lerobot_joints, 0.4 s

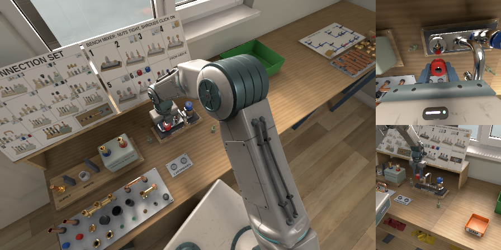R joints -64 48 13 90 -14 43 9, 226 545 127, 0 1 -100, 96 -28 0, 37. Torso joints 589. Base. Head 41 58. Camera -25 195 798, 40 35 -85, 66 -75 0
{"j1.pos": -64.3, "j2.pos": 47.8, "j3.pos": 12.7, "j4.pos": 90.3, "j5.pos": -13.5, "j6.pos": 43.2, "j7.pos": 9.1, "grip.pos": 34, "t1.pos": 588.6, "forward.pos": 0.0, "left.pos": 0.0, "turn_left.pos": 0.0, "pan.pos": 41.1, "tilt.pos": 58.0}

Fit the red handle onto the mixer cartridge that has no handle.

{"j1.pos": -64.8, "j2.pos": 51.9, "j3.pos": 13.2, "j4.pos": 77.9, "j5.pos": -13.2, "j6.pos": 51.4, "j7.pos": 7.4, "grip.pos": 25, "t1.pos": 588.7, "forward.pos": 0.0, "left.pos": 0.0, "turn_left.pos": 0.0, "pan.pos": 41.0, "tilt.pos": 57.9}
